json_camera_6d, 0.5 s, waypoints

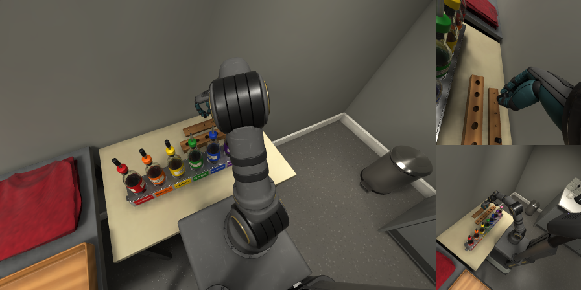R -54 -125 738, -1 56 83, -98 -19 12, 6, tips 11 26 104, 18 45 106, 3 45 104. Base. Camera 734, 0 -56 -83
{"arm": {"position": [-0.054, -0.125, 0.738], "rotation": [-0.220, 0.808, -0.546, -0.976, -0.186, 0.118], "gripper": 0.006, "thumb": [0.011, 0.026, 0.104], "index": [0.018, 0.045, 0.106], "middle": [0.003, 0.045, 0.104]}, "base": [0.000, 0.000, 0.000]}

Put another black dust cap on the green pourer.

{"arm": {"position": [-0.076, -0.080, 0.609], "rotation": [-0.181, 0.809, -0.559, -0.984, -0.153, 0.097], "gripper": 0.000, "thumb": [0.014, 0.037, 0.102], "index": [0.017, 0.037, 0.102], "middle": [0.003, 0.043, 0.104]}, "base": [0.000, 0.000, 0.000]}
